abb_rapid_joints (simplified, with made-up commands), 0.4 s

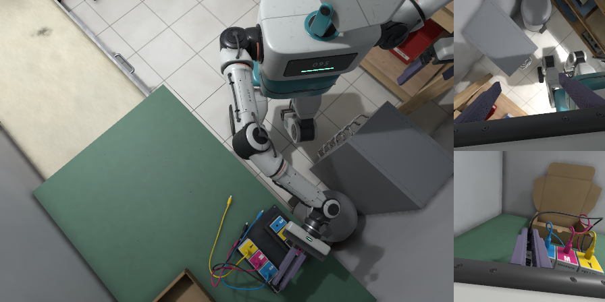R joints 95 3 -120 58 -151 88 112, 747 -203 117, 75 -65 -13, -66 -75 -1, 10. L joints 23 132 20 124 -32 99 -142, 225 297 245, 0 0 -100, 0 -100 0, 128. Torso joints 233. Base. Camera 582 -334 1038, -25 3 -97, 12 99 0
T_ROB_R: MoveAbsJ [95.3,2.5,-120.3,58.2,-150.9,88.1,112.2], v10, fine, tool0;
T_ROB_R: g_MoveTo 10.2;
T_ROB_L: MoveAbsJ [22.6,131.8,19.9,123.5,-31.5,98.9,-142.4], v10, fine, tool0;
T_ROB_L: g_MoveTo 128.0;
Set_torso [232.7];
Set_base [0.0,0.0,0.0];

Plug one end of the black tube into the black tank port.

T_ROB_R: MoveAbsJ [92.9,1.9,-119.6,55.8,-149.6,86.4,111.9], v60, fine, tool0;
T_ROB_R: g_MoveTo 0.0;
T_ROB_L: MoveAbsJ [21.8,132.1,20.2,123.1,-31.5,98.8,-142.6], v10, fine, tool0;
Set_base [-0.1,0.0,0.0];
